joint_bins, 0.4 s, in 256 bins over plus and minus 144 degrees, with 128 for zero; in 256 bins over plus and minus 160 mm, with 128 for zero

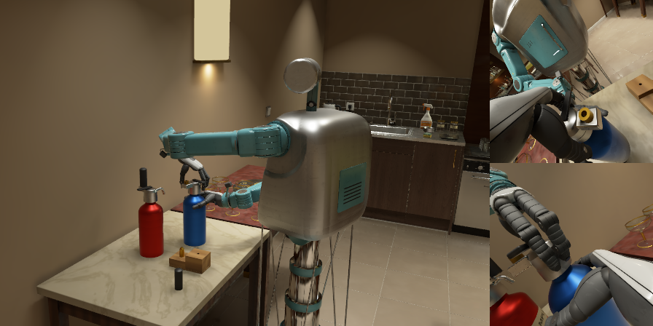R joints 42 -1 -90 74 136 51 -3, 460 188 1037, 39 89 -24, 92 -40 0, 96, tips 18 -8 123, 22 104 125, 5 102 126. L joints 83 29 -88 63 119 -98 -109, 457 180 1111, 0 1 -100, 82 58 0, 71, tips 15 -4 124, 24 -91 126, 7 -89 125. Torso joints 477. Base. Camera -866 1311 1668, 65 -71 -25, -73 -68 3

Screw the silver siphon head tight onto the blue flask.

128 128 128 128 128 128 128 245 128 129 129 128 126 128 128 128 128 128 128 128 128 128 128 128 187 128 128 128 128 128 128 128 128 128 128 128 128 128
